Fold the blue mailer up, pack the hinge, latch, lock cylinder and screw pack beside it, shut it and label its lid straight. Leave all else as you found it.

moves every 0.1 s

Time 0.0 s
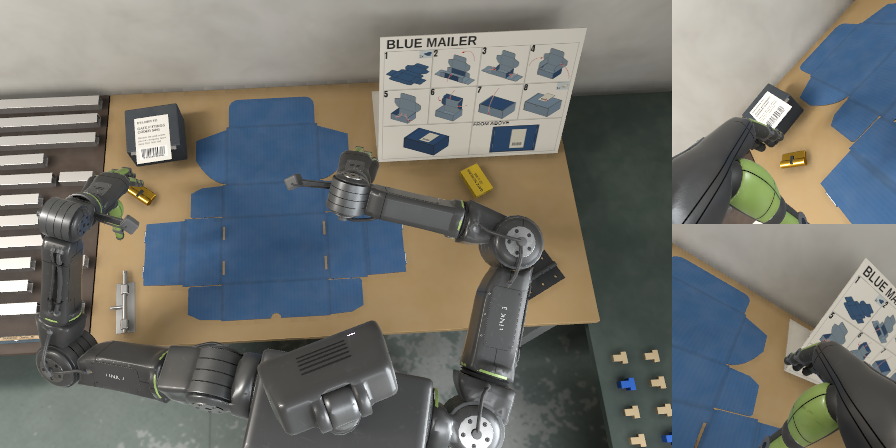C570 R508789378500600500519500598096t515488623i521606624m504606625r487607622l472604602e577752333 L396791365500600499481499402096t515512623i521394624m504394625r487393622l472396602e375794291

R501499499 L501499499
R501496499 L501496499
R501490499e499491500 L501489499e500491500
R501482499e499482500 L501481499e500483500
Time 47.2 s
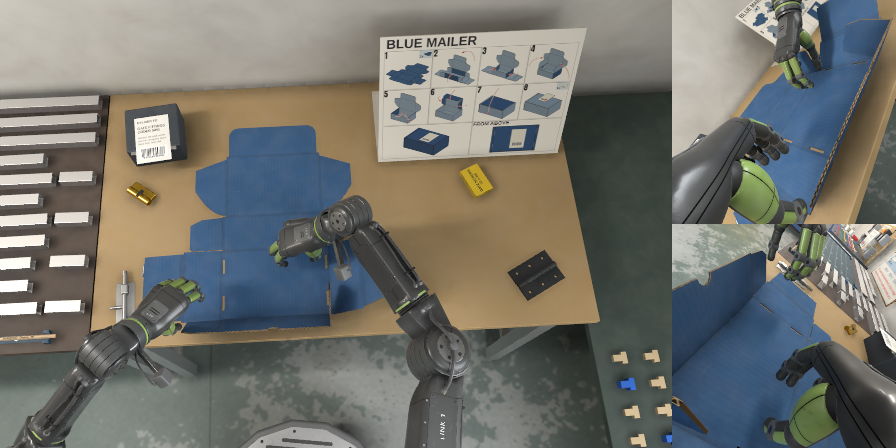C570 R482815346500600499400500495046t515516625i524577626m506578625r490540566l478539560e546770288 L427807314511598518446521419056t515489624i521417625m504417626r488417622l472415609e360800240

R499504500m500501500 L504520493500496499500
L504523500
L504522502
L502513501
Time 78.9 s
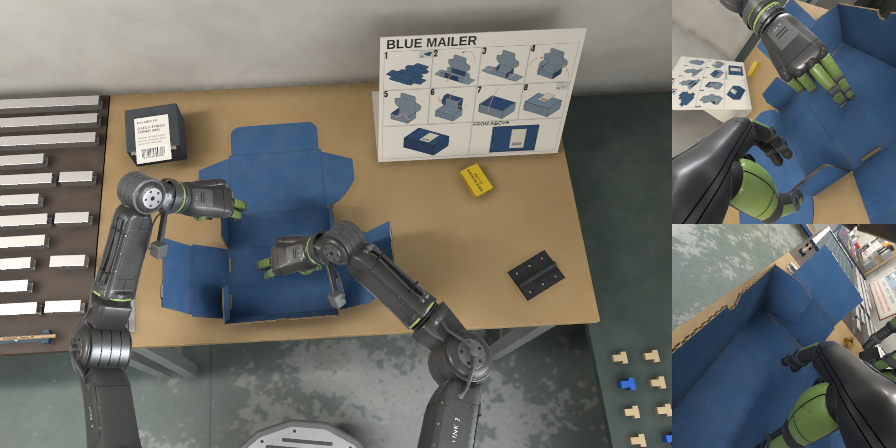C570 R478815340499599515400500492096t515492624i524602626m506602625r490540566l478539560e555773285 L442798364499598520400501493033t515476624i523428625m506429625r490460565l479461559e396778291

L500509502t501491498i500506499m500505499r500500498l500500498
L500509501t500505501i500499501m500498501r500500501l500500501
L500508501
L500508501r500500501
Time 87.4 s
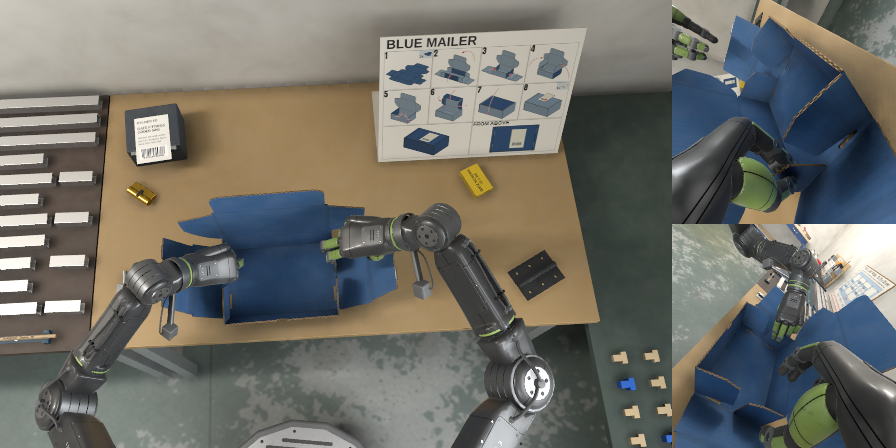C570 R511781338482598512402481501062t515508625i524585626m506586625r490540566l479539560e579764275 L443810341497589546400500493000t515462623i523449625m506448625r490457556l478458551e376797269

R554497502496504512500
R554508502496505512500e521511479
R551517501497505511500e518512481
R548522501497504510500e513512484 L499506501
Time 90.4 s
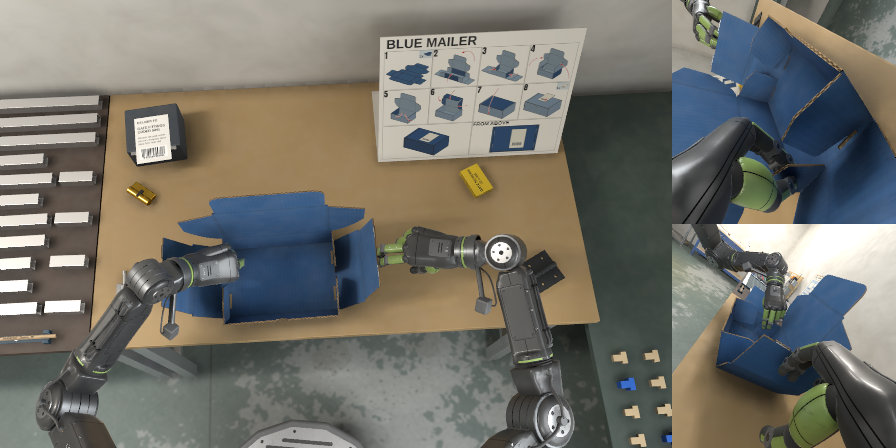C570 R532797337457590508411456515062t515508625i524585626m506585625r490540566l479539560e589777262 L444811341497589546400500493000t515462624i523450625m506448624r490457556l478458551e376797269

R469485498500499501500e495497507
R468489499500497503500
R466498499500493505500 Lt503487496i498508496m500504498
R465504501501490507500m501504501
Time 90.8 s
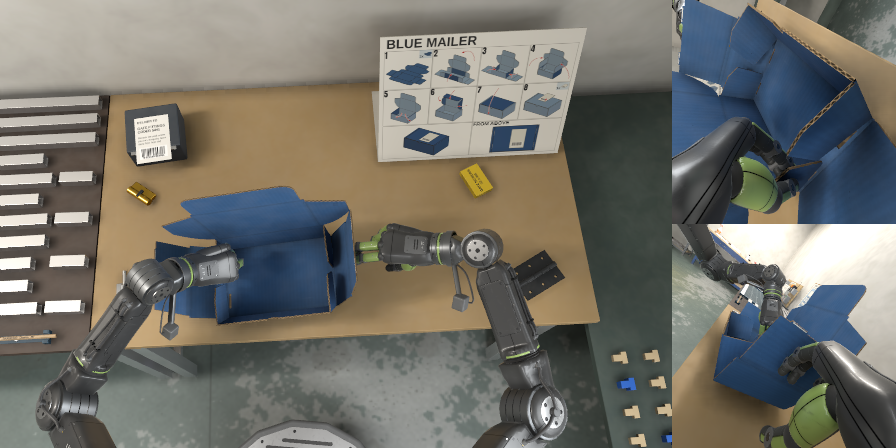C570 R519792336452588506413452511060t515508625i524585626m506582625r490540566l479539560e585778266 L443811341496589546400500493000t516466624i522452624m506450623r490457556l478458551e376797269

R465509501501490508500m501505501
R467511501500491507500 Lt502483495i499505498
R469515500500493505500m500504500
R470520499500494503500m500504500e480510509
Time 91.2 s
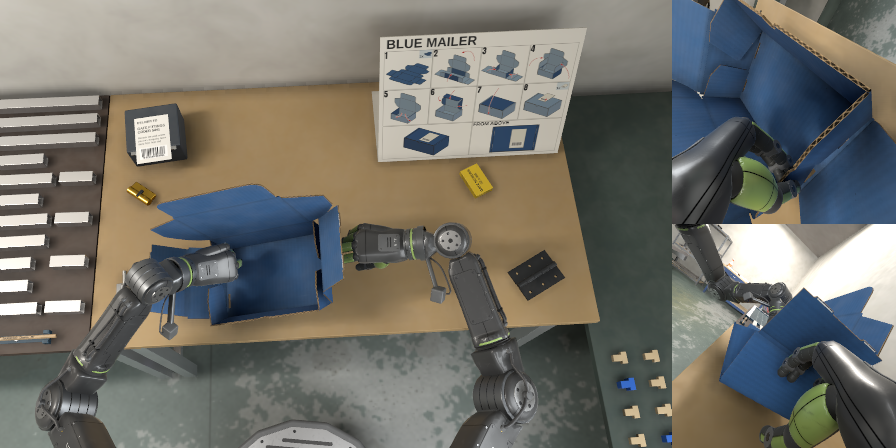C570 R505795337443582500418443500059t515508625i524582625m507584625r490540566l479539560e575783272 L443811341496589546400500492000t516468625i522453624m506453622r490457556l478458551e376797269

R472524498500494496500e483503510
R474523497501494489500i500506500 Lt501480494i500503499
R482515497501496490500i500506500m499507501
Rm498509501
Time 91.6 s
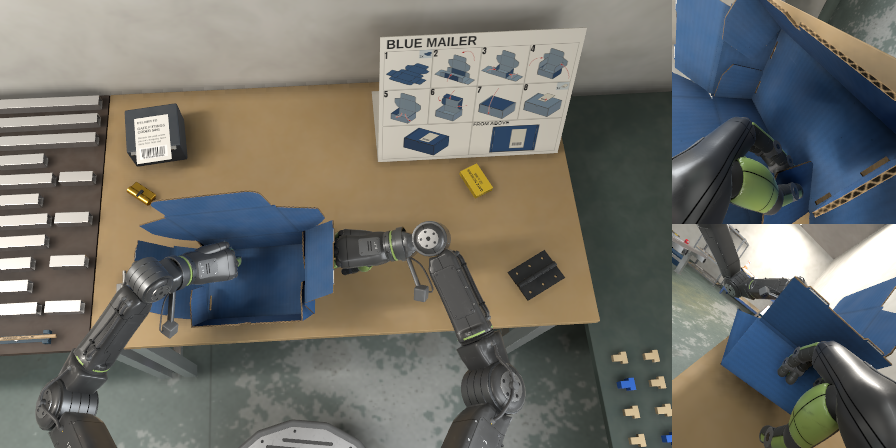C570 R499802336448585497415448494058t515508625i524583625m508580625r490540566l479539560e571783274 L442811342495589546400499492004t517472626i522453624m506453622r490457556l478458551e376797269

Ri500505500m498511501
Rm498513501
R493504500i500506500m497514501
R498509500 L505508497
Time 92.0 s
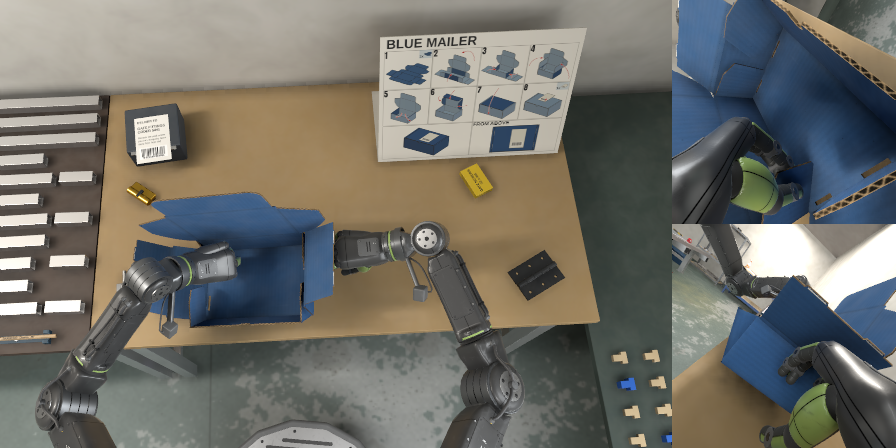C570 R499803336448586497415448493059t515508625i523584625m507581625r490540566l479539560e571783275 L442811342495588546400499492004t517472626i522454624m506453622r490457556l478458551e376797269

R504513500499502498500i501506500m496515500 L506510498
R508516500499503497500m496514500 L506511498
R509516499m497513500 L506511498
R509516499500502497500i500499500 L505511498
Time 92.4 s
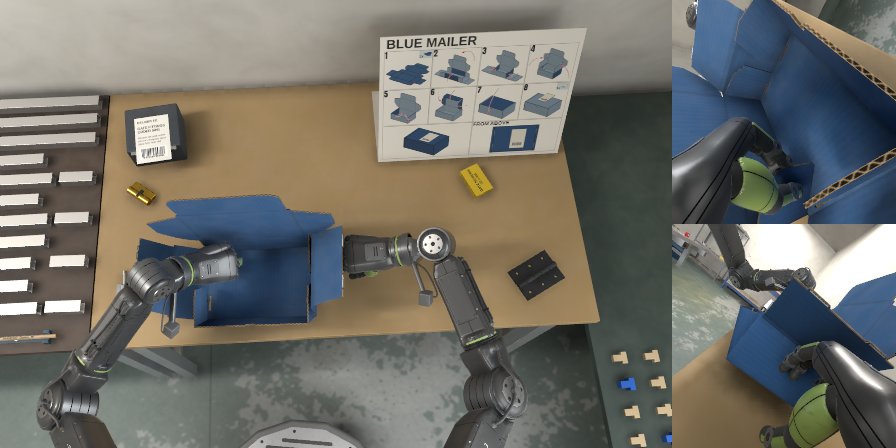C570 R503809336450586498414450496066t515508625i524590625m505588626r490540566l479539560e573785272 L443812342495589546400499492003t517472626i522453624m506453622r490457556l478458551e376797269

R509515498500503496500i500496500m499508500 L505512499
R511510496500503496500m499505500 L505512499
R514505494m500502499 L505512499
R516500493500502498500m500500499 L504512498
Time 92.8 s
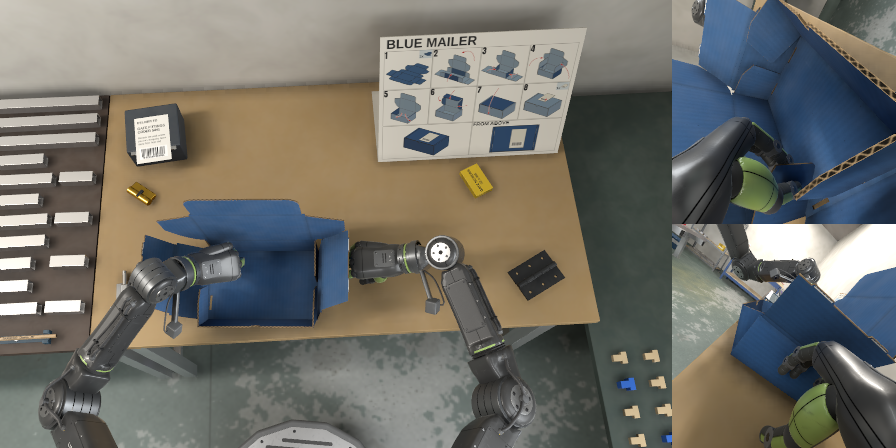C570 R509814334453588500412453499066t515508625i524586625m505592626r490540566l479539560e576787269 L444813342496589546400500492002t517469626i523451625m506453622r490457556l478458551e377798269

R517496492m500499499
R518494492500501498500m501498500
R517494492500500498500m501498500e513492493 L501509499
R510496495m501497500
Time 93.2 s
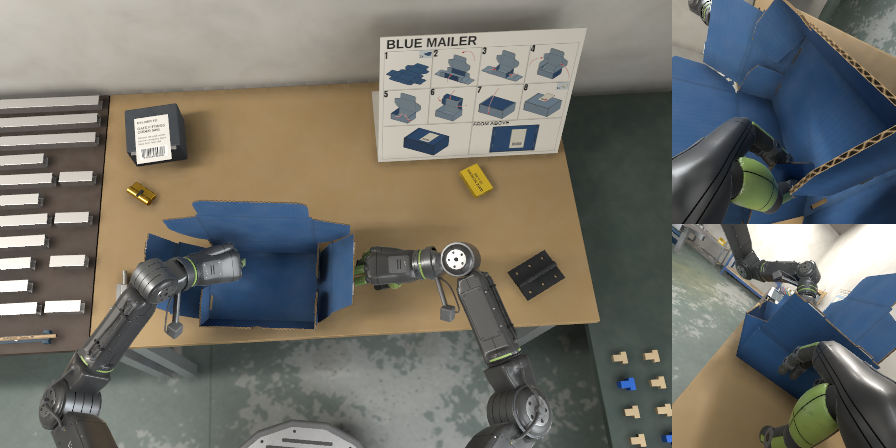C570 R516811331456590501410456500064t515508625i524586625m505589625r490540566l479539560e582785264 L444813342496589546400500492001t517468625i523450625m506453622r490457556l478458551e377798269

Rm501497500
hold
Rm501498500
Rm501498499
R501500500
L501506500
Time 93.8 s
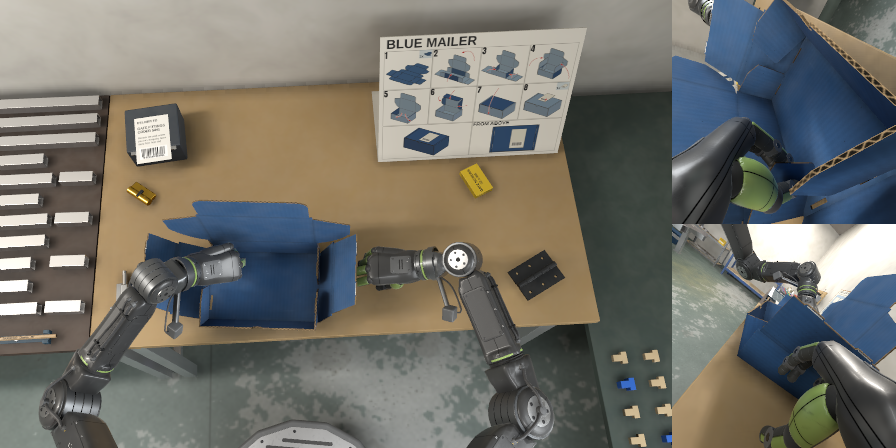C570 R517812330456590501410456500062t515508625i524586625m507585625r490540566l479539560e583785264 L444813342496589546400500492001t517468625i523450625m506453622r490457556l478458551e377798269

L501502502
L501501502t501482495i498508497
Rm500501501 L501501501t500484495i498510496
R496499498 Li497511495
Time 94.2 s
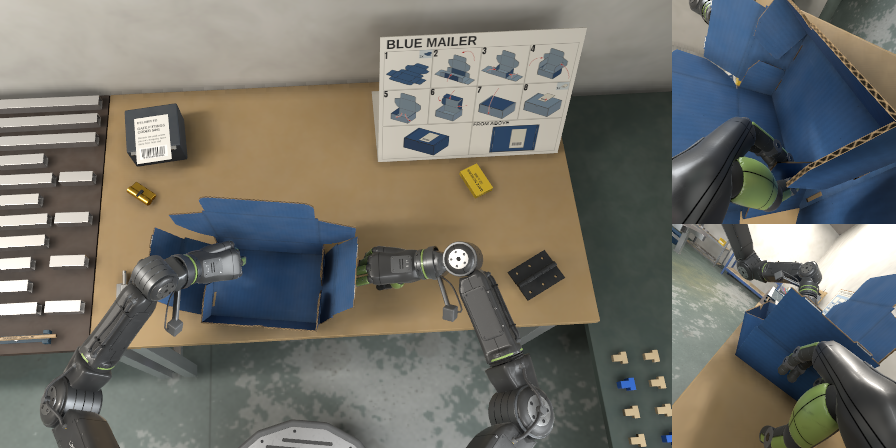C570 R517812331456590500410456500062t515508625i524586625m507584625r490540566l479539560e583785264 L445813343496589545400500492000t517465625i523449626m506453622r490457556l478458551e378797270

R488498496500501499500
R483498495500502499500m499501500
R482498494500502500500
R486498496 Lt503485495
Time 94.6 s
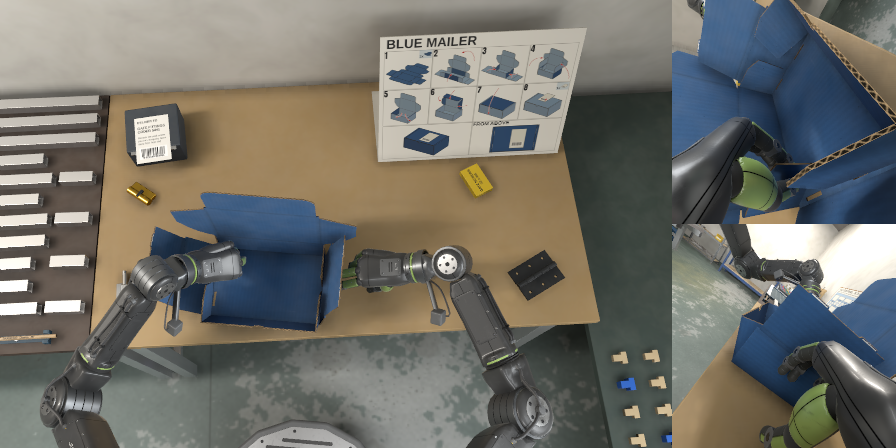C570 R511811329456590501410456502062t515508625i524586625m506586625r490540566l479539560e583786264 L445813343496589545400500493000t516465625i523450625m506453622r490457556l478458551e378797270

R493499498500501500500
hold
hold
hold
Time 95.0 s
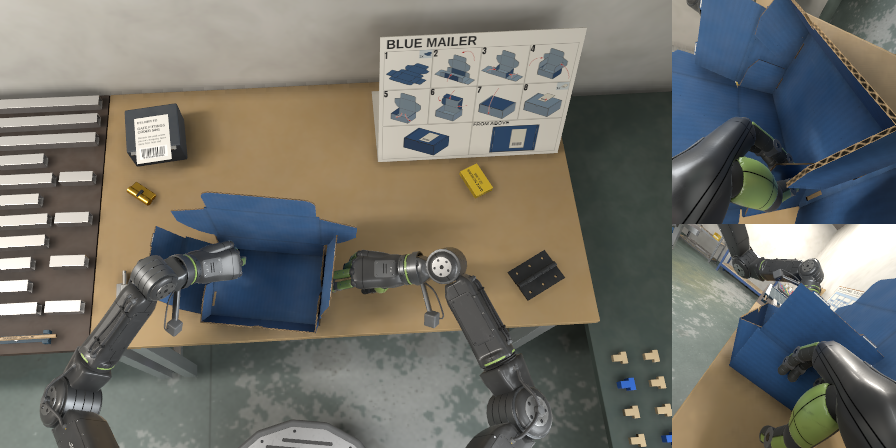C570 R509811329456590502410456503063t515508625i524586625m506586625r490540566l479539560e583786264 L445813343496589545400500493000t516465625i522450625m506453622r490457556l478458551e378797270

Rm500499500 L500506499
R500497499 L500509498
R501487496500503500500 L499509498
R502475494500505500500
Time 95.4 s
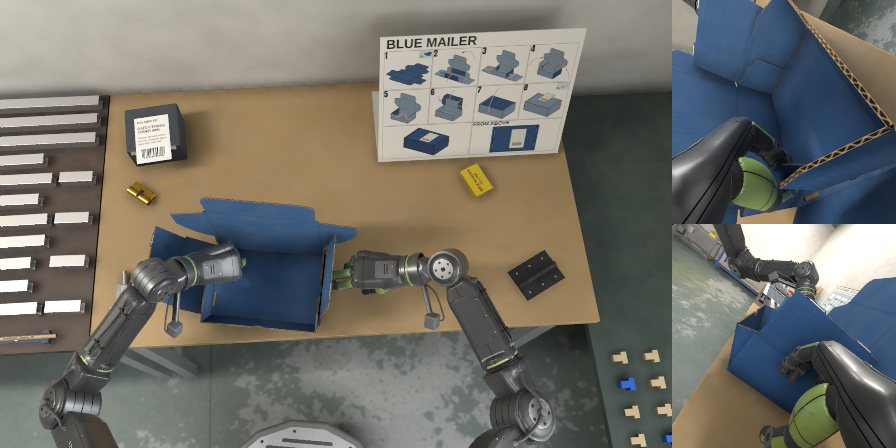C570 R509808328456590503410456506062t515508625i524586625m506585625r490540566l479539560e584785263 L444814342497589546400500493000t515465625i522451625m506453622r490457556l478458551e377798269

R501470494500504500500
R498471495500503500500m501501500 L500507500
R493473497m501502500e504487503 Lt505485495m499501499
R489475498500500501500m501503500
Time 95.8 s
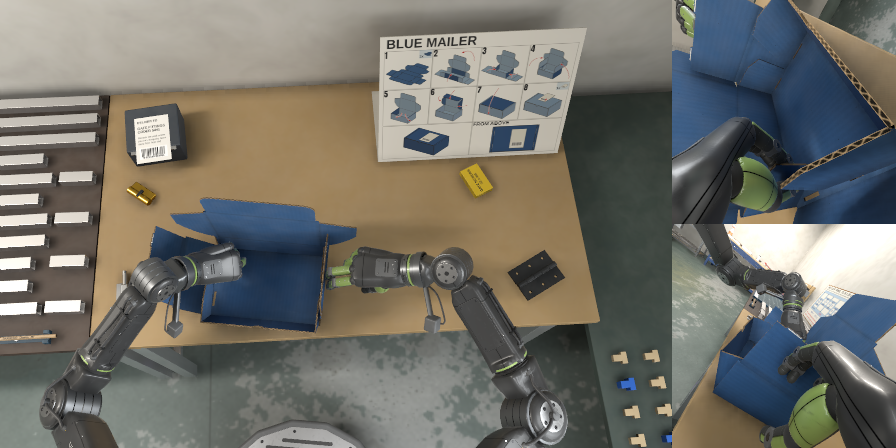C570 R508797326456590505411456509061t515508625i524586625m507583625r490540566l479539560e587780263 L445814342497589546400500493000t515466625i522451625m506453622r490457556l478458551e377798269

R483484500500500504500
R477495501501500507500m500503500
R475506502501500509500
R476513502501500510500i500501500
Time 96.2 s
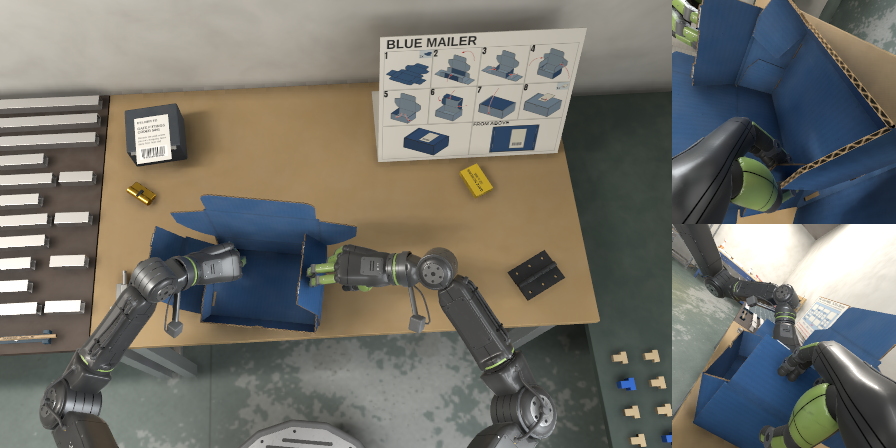C570 R498794327446584506416446509062t515508625i524584625m507586625r490540566l479539560e583783265 L445814342497589546400500493000t516466625i522451625m505453622r490457556l478458551e377798269

R478518502501500508500
R480521502500500504500m499501500
R483519502499500496500i499502500
R487515501499500490500i500501500
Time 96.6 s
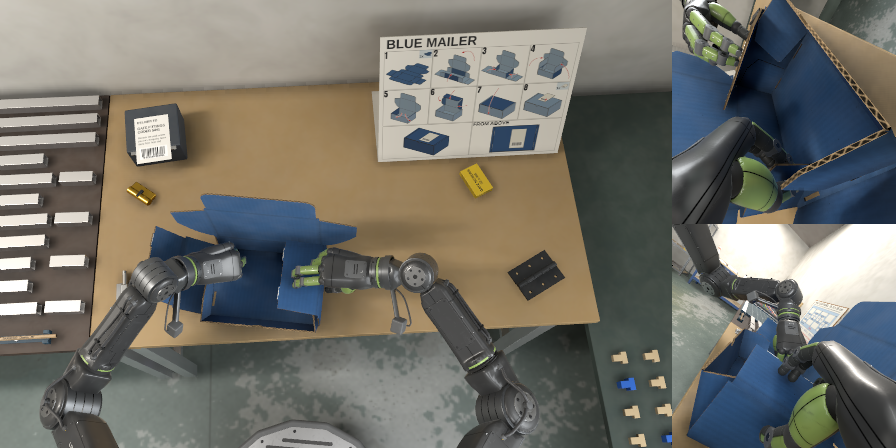C570 R490801328445583506417445509062t515508625i524586625m506585624r490540566l479539560e578789266 L445814342497589546400500493000t516466625i522451625m505453622r490457556l478458551e377798269

R493510500500500491500
Rm500502502
Ri500499500m500502503
Rm500502503
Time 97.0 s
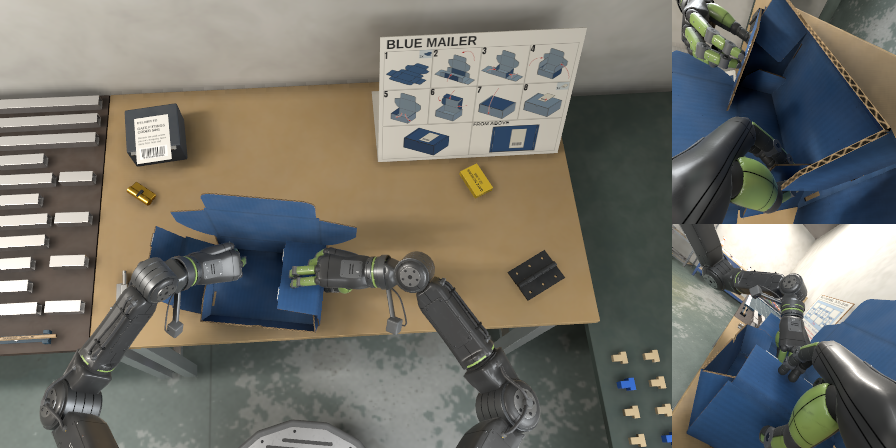C570 R490801328448585507415447509062t515508625i524586625m506584623r490540566l479539560e578787267 L445814342496589546400500493000t516466625i522451625m505453622r490457556l478458551e377798269

Rm500503504 Lt504489497i499507497
L498505500t501496499i500503499
L496503500t500501500i500499500m500499500
L491500500t500503500i500496500m500496500
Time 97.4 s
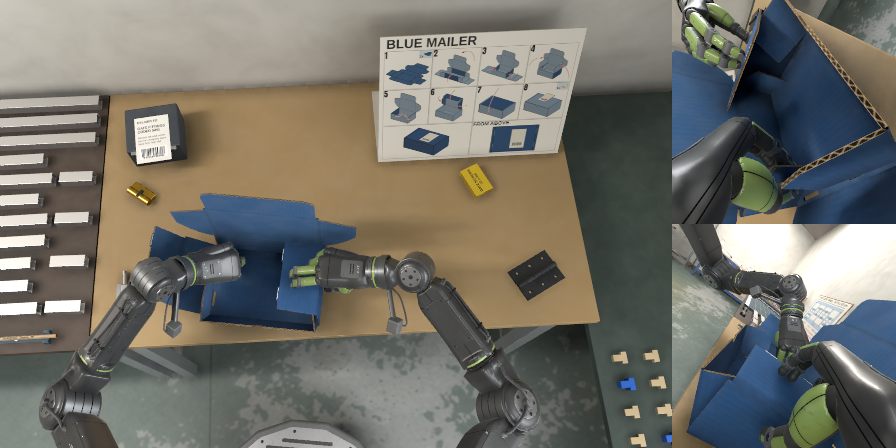C570 R490802328447585507416447508063t515508625i524585625m507587625r490540566l479539560e578788267 L444814342496589545400500493002t515468625i523450625m505452622r490457556l478458551e377798269

Rm499503503 L486496499t500504500i500494501m500494501
R497508499 L489490497t500515499i500478500m500481502r500501502l501502503
Rm499497501 L495485493t500524499i500474500m500472503r500502506l501503505
Rm500495501 L498475490t500531500i500468501m501461503r500502506l500501503
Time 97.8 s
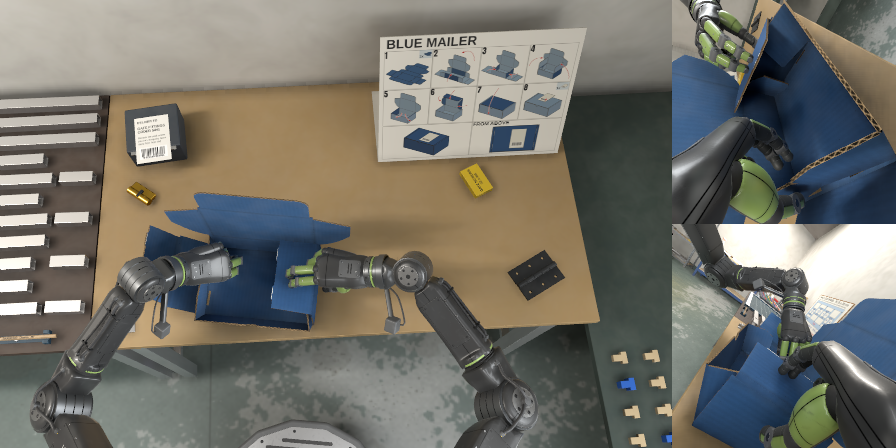C570 R489802328448585506415447508065t515508625i524586625m506591627r490540566l479539560e578788267 L440809340496589545400500493045t515487625i523426625m505427625r490459560l478460554e374796268

Rm500494500 L500467489t500530498i501464499m501467503r500500502l500501505
Rm500492500 L501465490499497499500t500520498m501474500r500500502
Ri500498500m500491500 L500470492498494499500m500486499r500500502l501501504
Rm500490500 L501478494497491498500
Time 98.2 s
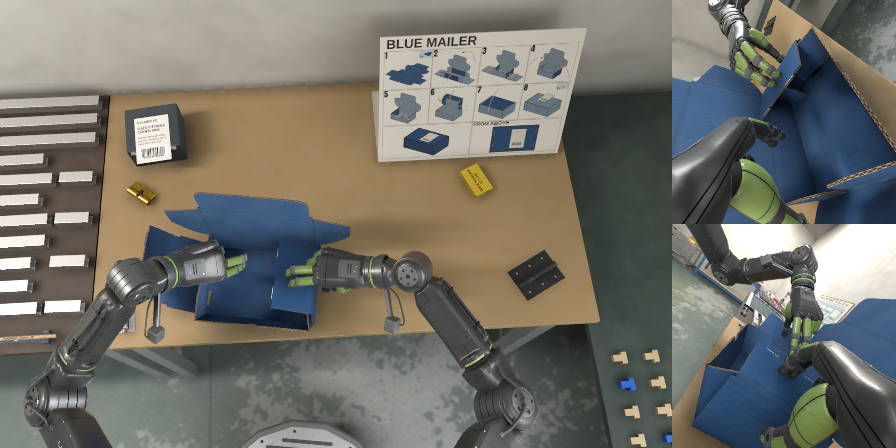C570 R489802328448585506415447508065t515508625i524586625m506591626r490540566l479539560e577788267 L440795336495590543401501487096t515512623i524395624m506395626r490459563l479461559e373791271

L501485496497487497500r500500502
Rm500489499 L501491496496483496500r500500502
Rm500488499 L502496496495481495500
Rm500487499 L502498496495479495500
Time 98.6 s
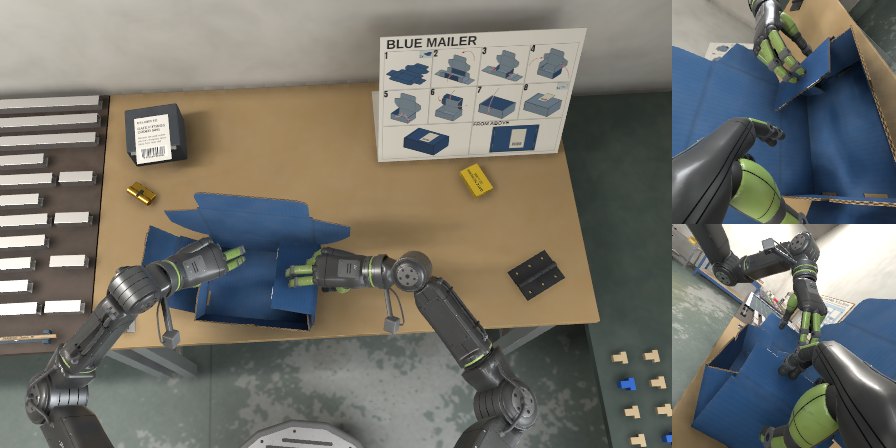C570 R489802328448585506415447508064t515508625i524585625m506590626r490540566l479539560e577788267 L440792335490593535408505461096t515513623i524395624m506394626r490459565l479461560e374790272

Rm500487499 L502498496495479495500
Rm500486498 L502498496494479495500
Ri500499501m500485498 L502498496494479495500
Rm500485498 L502498496495478495500
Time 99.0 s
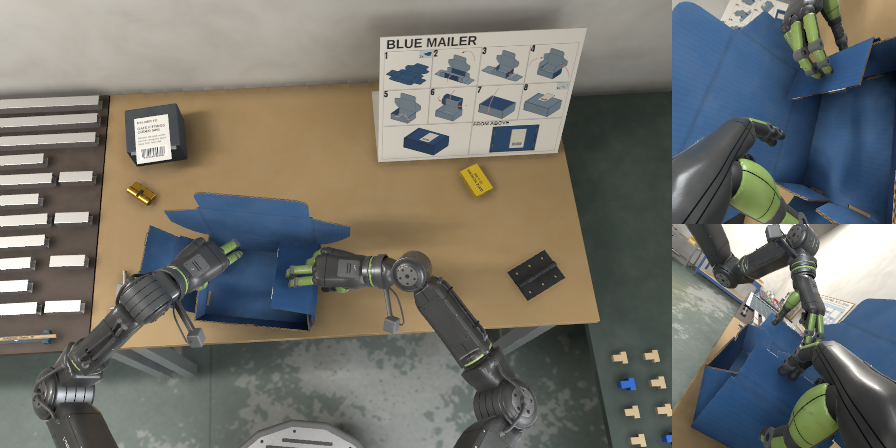C570 R489802328448585506415447508063t515508625i524585626m506587625r490540566l479539560e577788268 L441792333488597523426507433096t515513623i524395624m506394626r490459565l479461560e376791274

L501498496495478495500
Rm500486498 L501498496494478495500
L501498496494478495500
L501498496494479496500
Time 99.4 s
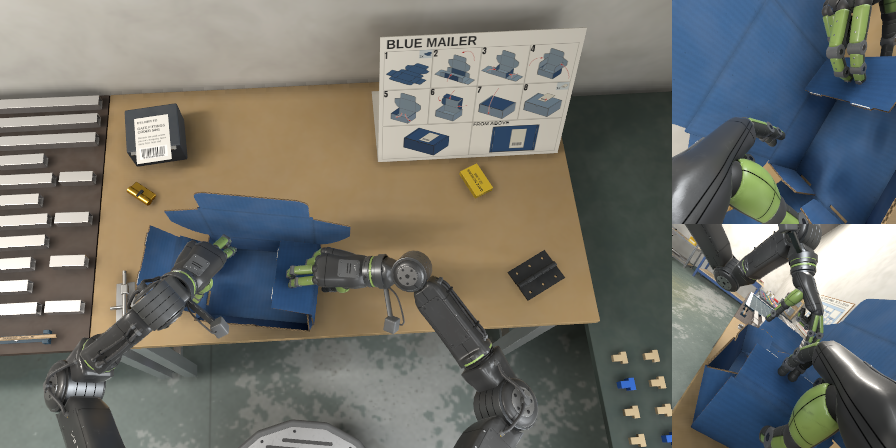C570 R489802328448585506416447508062t515508625i524585626m506586625r490540566l479539560e577788268 L441791331490599511453505412096t515513623i524395624m506394626r490459565l479461560e381791277

L501498495494479496500e505491509
Rm500487499 L501498495495479495500e496483507
L500498496495480495500e495481507
Ri500500499 L500499496495481496500e497482507
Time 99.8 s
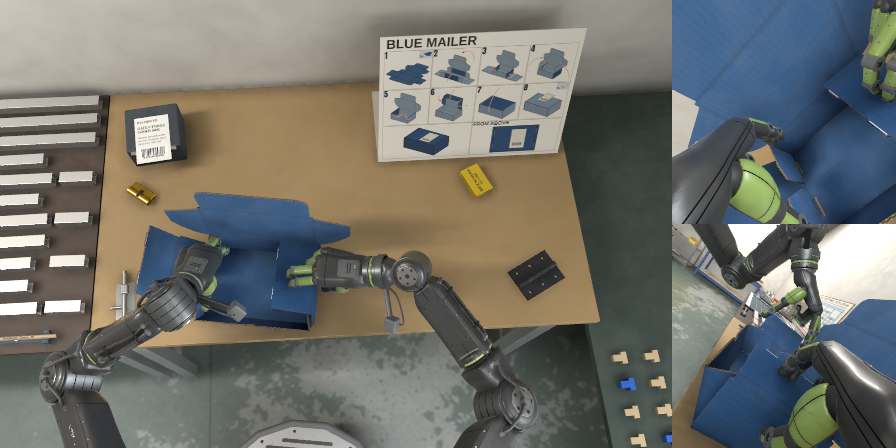C570 R489802328448585506416447508062t515508625i524584626m506585625r490540566l479539560e577788268 L442791328494600500483499401096t515513623i524395624m506394626r490459565l479461560e381786280

L501500496495482496500e497483506
L501503497496486496500e496486503
Ri500501500 L500507498498490497500e494490500
L500511498499494499500e493493498
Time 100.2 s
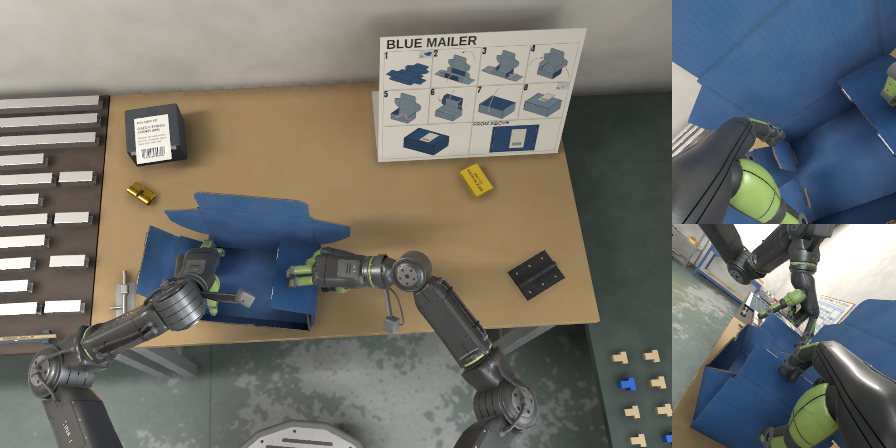C570 R488802328448585506415447508062t515508625i524585625m506585625r490540566l479539560e577788268 L442794327500600495502495400096t515513623i524395624m506394626r490459565l479461560e379780282

Rm500487500 L500513499e493494497
L500509499500499500500e494497497
hold
hold
Rm500488499
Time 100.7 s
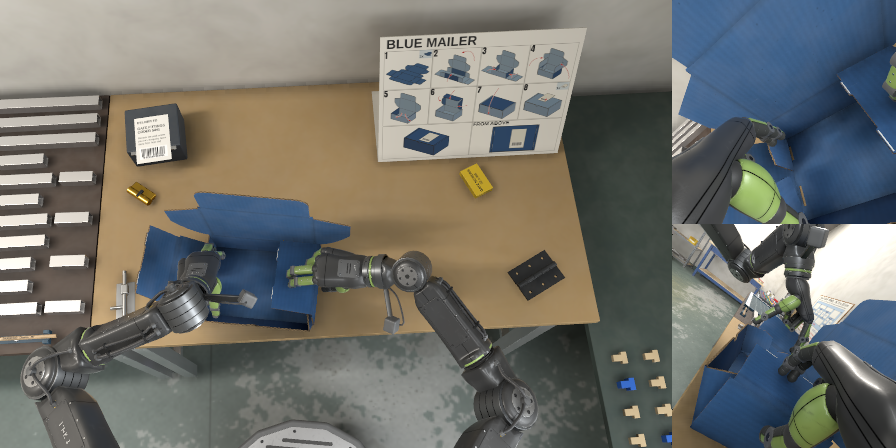C570 R489802328448585507416447508062t515508625i524585625m506585625r490540566l479539560e577788268 L442797327500600495504495400096t515513623i524395624m506394626r490459565l479461560e377778281

hold
hold
L500499499
L501499498
hold
Rm500489499
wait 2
Li500498500
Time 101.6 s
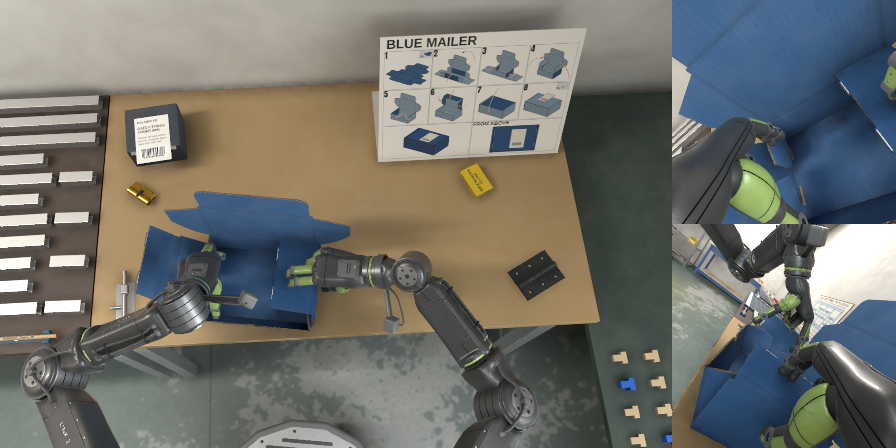C570 R488802328448585507416447508062t515508625i524585625m506585625r490540566l479539560e577788268 L442797327500600495504495400096t515513623i524394624m506394626r490459565l479461560e377778281

Rm500489500 Lt500506497i499491496m500495497r500500503l500500501
Lt500515492i498484490m499488493r498491529l500500515
Lt501519487i498480485m498481487r496457548l497479540
Lt499516487m498482486r493420535l492437538
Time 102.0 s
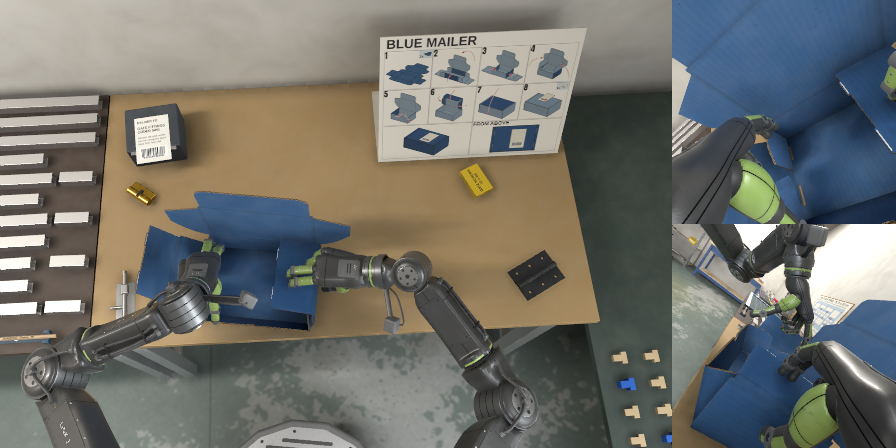C570 R489802328448585507416447508062t515508625i524585625m506585625r490540566l479539560e577788267 L442797327500600495504495400096t516530613i522376613m505378615r486435609l477452593e377778281

Lt499510491i499491491m499488490r499427510l490417506
Lt496504496r503454490l494442486
Lt500502498r503481491l500478485
Lr501492495l501495494
